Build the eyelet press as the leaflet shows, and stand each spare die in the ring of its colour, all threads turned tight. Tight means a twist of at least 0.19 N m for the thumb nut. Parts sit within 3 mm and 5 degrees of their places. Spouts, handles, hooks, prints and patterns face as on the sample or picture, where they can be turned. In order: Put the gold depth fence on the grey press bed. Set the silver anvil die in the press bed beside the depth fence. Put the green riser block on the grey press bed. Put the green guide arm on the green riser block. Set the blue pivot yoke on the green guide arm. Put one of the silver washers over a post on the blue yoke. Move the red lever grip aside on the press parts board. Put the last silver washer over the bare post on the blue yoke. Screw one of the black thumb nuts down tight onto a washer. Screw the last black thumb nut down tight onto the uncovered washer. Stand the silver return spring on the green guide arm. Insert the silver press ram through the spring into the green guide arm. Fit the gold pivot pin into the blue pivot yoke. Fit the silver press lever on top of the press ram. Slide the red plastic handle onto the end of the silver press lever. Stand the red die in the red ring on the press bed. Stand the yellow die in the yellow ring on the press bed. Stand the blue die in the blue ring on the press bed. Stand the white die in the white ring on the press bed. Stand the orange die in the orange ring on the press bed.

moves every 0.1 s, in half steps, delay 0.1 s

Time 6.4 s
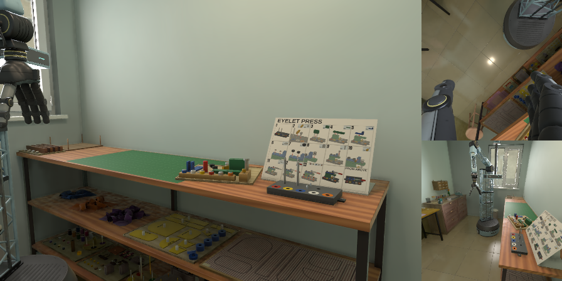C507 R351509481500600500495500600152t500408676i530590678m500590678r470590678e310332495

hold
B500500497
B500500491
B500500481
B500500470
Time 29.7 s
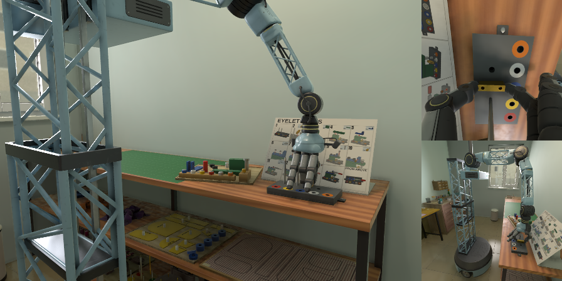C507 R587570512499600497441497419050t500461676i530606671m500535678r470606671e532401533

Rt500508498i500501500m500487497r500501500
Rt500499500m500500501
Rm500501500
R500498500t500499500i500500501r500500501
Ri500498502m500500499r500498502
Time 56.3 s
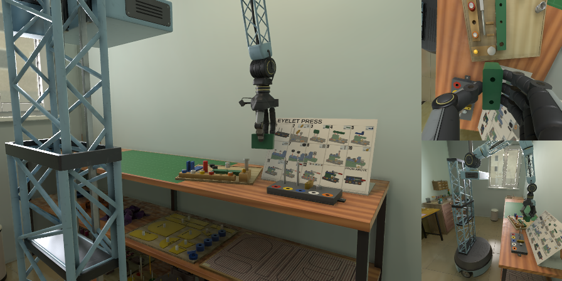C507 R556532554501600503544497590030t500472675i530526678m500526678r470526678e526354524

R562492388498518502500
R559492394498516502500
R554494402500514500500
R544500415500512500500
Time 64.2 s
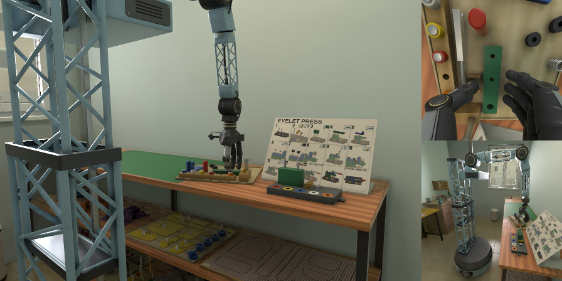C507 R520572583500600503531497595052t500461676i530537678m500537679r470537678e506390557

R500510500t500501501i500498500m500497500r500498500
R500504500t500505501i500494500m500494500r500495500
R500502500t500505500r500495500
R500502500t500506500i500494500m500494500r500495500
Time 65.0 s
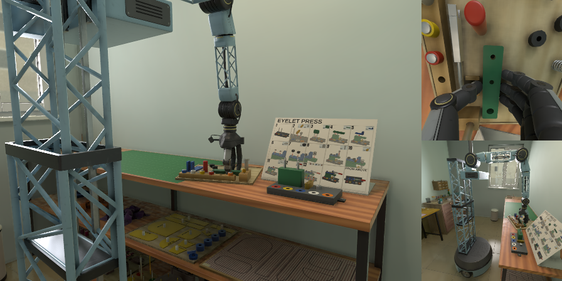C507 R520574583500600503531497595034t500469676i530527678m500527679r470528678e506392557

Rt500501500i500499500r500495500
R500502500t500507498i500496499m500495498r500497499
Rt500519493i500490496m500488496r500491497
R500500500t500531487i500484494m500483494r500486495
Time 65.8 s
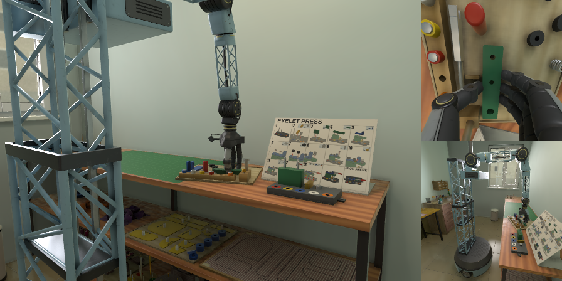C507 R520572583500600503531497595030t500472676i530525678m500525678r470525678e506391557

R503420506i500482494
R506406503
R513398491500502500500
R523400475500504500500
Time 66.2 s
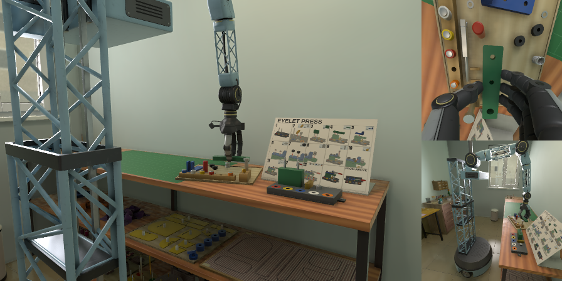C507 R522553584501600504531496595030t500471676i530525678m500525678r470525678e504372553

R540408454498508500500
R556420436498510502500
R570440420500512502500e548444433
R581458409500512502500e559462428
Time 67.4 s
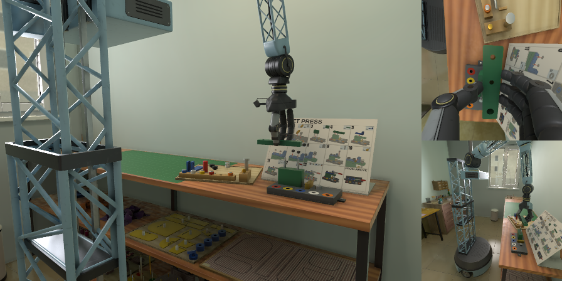C507 R570534530501600503554497584030t500472676i530525678m500525678r470525678e537355507

R568526421500510500500
R553530440500508500500
R532526466
R516518484500502498500
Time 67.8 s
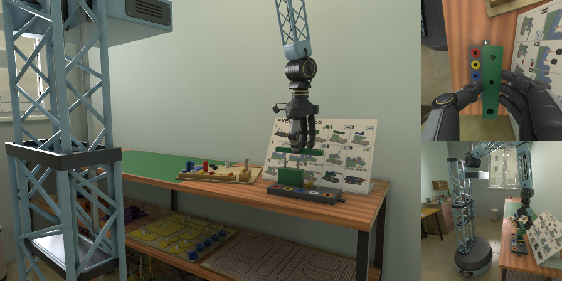C507 R581540517501600503559497581030t500471676i530525678m500525678r470525678e544361497

R502510496
hold
R500496500
hold
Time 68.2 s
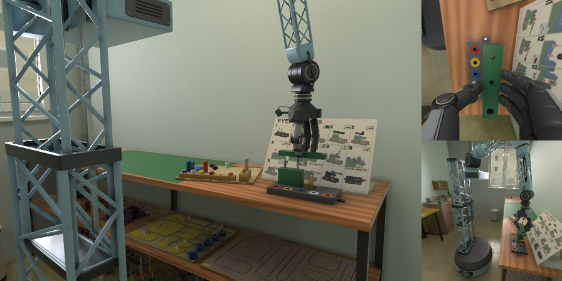C507 R582542516501600503559497581030t500471676i530525678m500525678r470525678e545364496

hold
hold
R500500500
R500504500
R500508500
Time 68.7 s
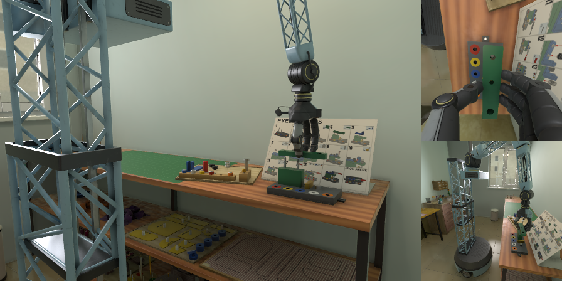C507 R582542516502600503559496581030t500471676i530525678m500525678r470525678e545364496

R500510502
R500510500
R498510500
R498510500
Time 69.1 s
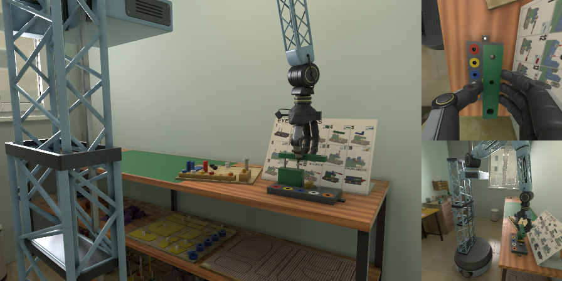C507 R582545516502600503559496581030t500471676i530525678m500525678r470525678e546366496

R498510500
R500510500
R500510500
R500510500
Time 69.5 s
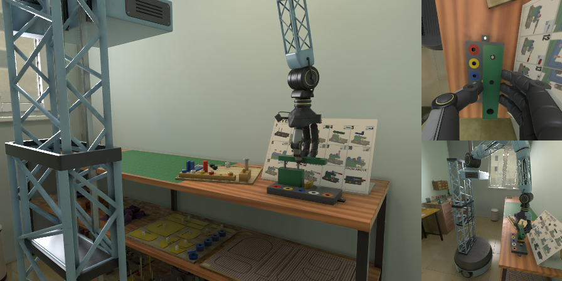C507 R582547516502600503559496581030t500472676i530525678m500525678r470525678e547368496

R500510500
R500510498
R500510498
R500510500
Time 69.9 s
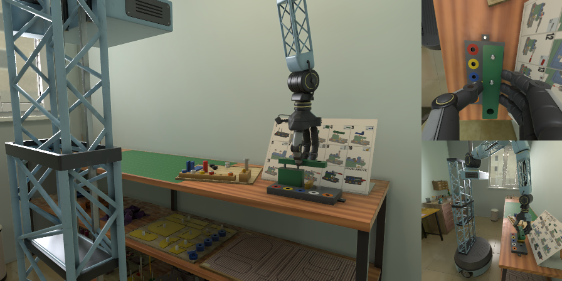C507 R582550516501600503559497581030t500471676i530525678m500525678r470525678e547371497

R500510500
R498510500
R498510500
R500510500
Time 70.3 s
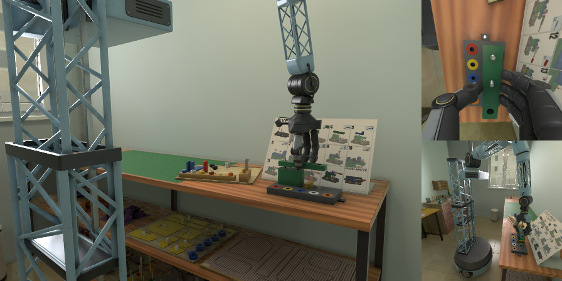C507 R582553516501600503559497581030t500471676i530525678m500525678r470525678e548374497

R500510500
R500506500
hold
hold
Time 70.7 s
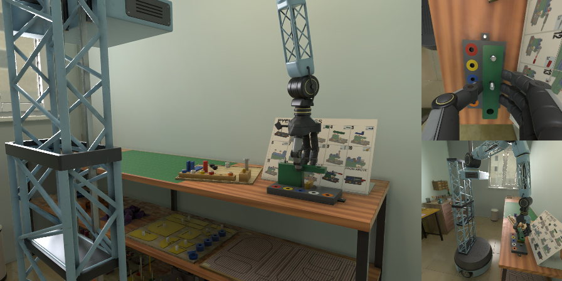C507 R582555516502600503559496581030t500471676i530525678m500525678r470525678e548375497

R500500500t500524491i500486496m500486496r500488496
Rt500508498i500495499m500495499r500496499
R500498500t500499500i500501500m500501500r500501500
hold
Ri500501500m500501500r500501500
Rt500500499i500501500m500501500r500501500
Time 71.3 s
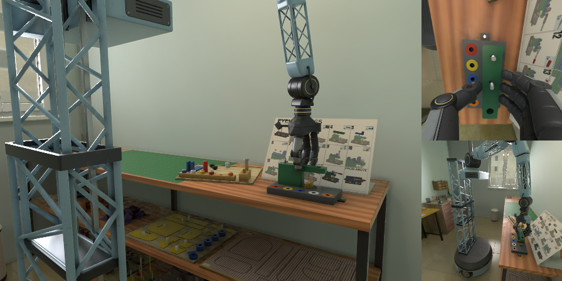C507 R582554516502600503559496581034t500469676i530527678m500527679r470527678e548375497

Rt500498500i500503500m500503500r500503500
Rt500494500i500508500m500508500r500506500
Rt500494500i500506500m500506500
Rt500496500
Rt500499500
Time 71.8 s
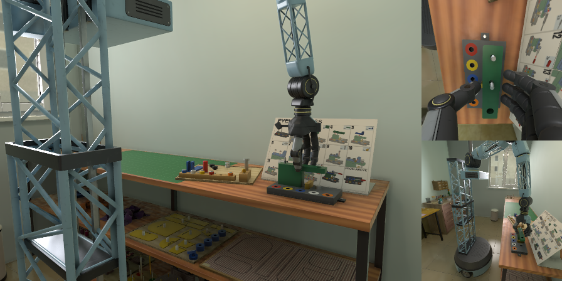C507 R582554516502600503559496581046t500463676i530533679m500533679r470533678e548375497

Rt500501500
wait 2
R500490500
R500480500
R500464500
R498456500
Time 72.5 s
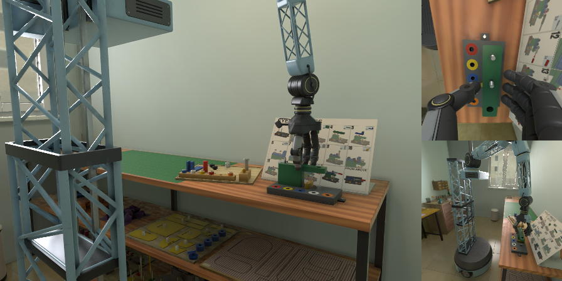C507 R582552516502600503559496581046t500464676i530533679m500534679r470533678e548373497

R500460500
R500472500
R500486498
R500494500
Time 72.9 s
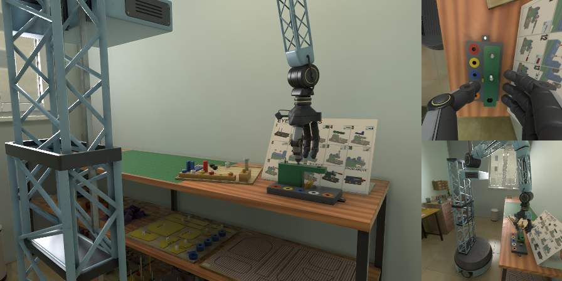C507 R582545516502600503559496581046t500464676i530533679m500534679r470533678e546366496

hold
hold
Ri500501500r500501500
Rt500492503i500513502m500508502r500512502
Rt500473506i500539503m500526504r500538503
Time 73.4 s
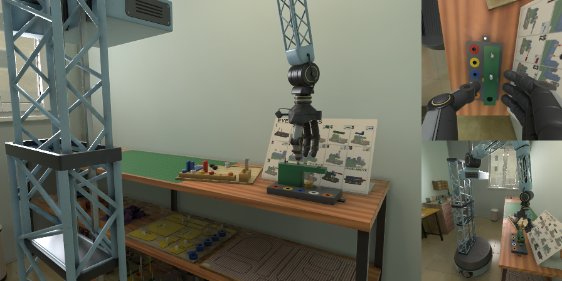C507 R582544516502600503559496581046t500464676i530534679m500534679r470533678e546365496

Rt500455503i500573489m500545502r500574490
Rt500451497i500567483m500543498r500568484
Rt500466495i500545482m500533495r500545482
Ri500519489r500516490
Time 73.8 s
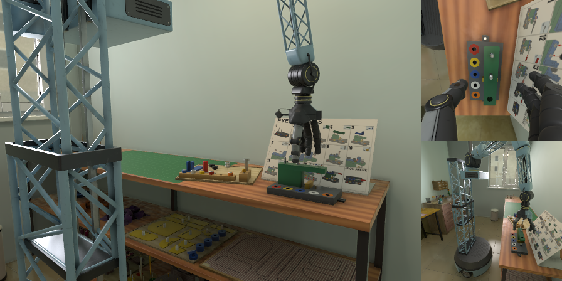C507 R582544516502600503559496581135t500420680i530605670m500579681r470606671e546366496

Rt500492497i500512491r500514489
Ri500510492
hold
R496494502
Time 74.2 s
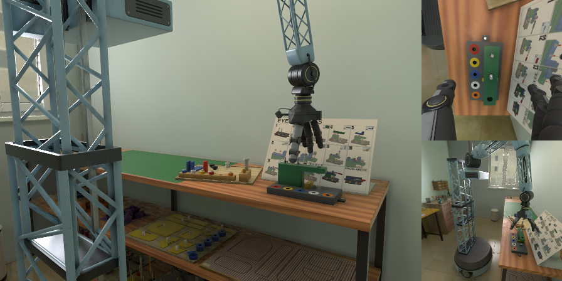C507 R582544516502600503559496581152t500409676i530623659m500590678r470623659e546365496

R489486507t500501500m500498500
R478480518t500505500m500495500
R465478526500498500500t500508500m500492500
R449480536t500510500m500491500
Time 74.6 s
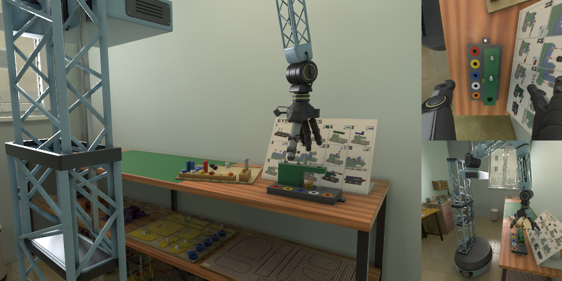C507 R579541518502600503559496581151t500411677i530625657m500586679r470624657e543361499

R440482543498496502500t500510499m500490499
R436484549t500509499m500490499
R434486549500496500500t500507499m500489499
R432490548500496500500t500506500m500490500
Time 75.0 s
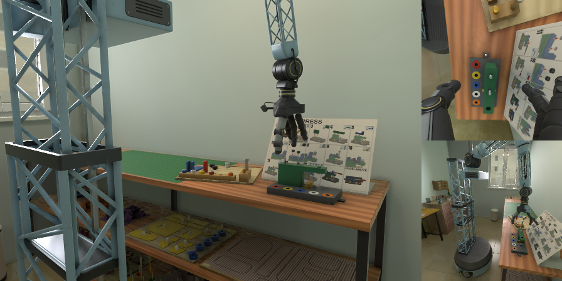C507 R568538526501600503557497582129t500422676i530625657m500575678r470624657e538357506

R434492549500496502500t500506500m500489500
R434496551498496502500t500507500m500489501
R434498551t500508499m500488500
R432500550500496500500t500508500m500488500
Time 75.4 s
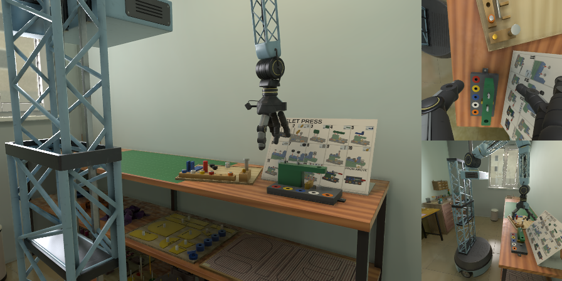C507 R554536537501600502555498584109t500429676i530625657m500562678r470624657e531354517

R434500549500496500500t500508500m500488500
R432500548500496502500t500508500m500489495
R434498551500496502500t500509500m500489490
R432498550500496500500t500510500m500489486
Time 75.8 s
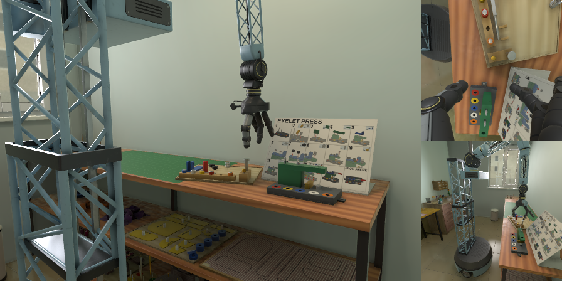C507 R538536548500600502552498585083t500439676i530625657m500545675r470624657e520353531

R432500548500496500500t500510500m500490487
R432500548500496500500t500509499m500496493
R434500551498496500500t500510494m500496496
R434500551t500511488m500497498
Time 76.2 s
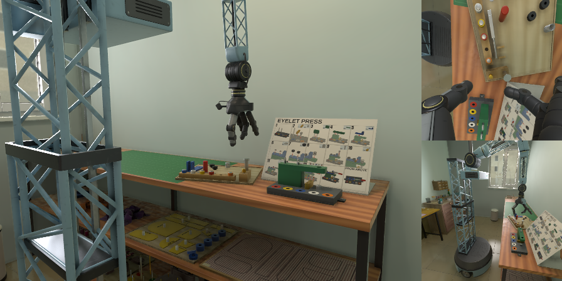C507 R524536559501600502550498587061t500450676i530625657m500534661r470624657e508353542

R434500551500496502500t500511485
R434500549500496502500t500510487
R434498549500496500500t500508495i500499501m500497499
R432500548500496500500t500505503i500495504m500487495r500496504
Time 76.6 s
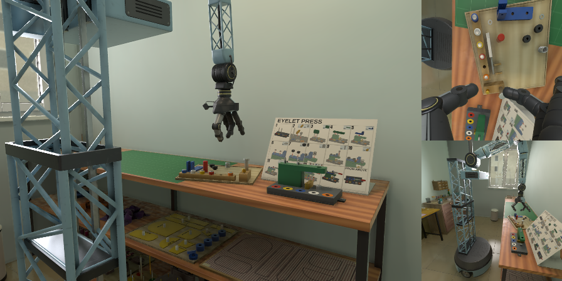C507 R510536569500600501548499588044t500464660i530625657m500531660r470624657e496353551

R432502550500496500500t500496502i500499500m500499500r500501500
R436510547500496500500t500498498i500501499
R440520545500496500500t500500496m500506503
R441534541500496502500t500501498m500502501
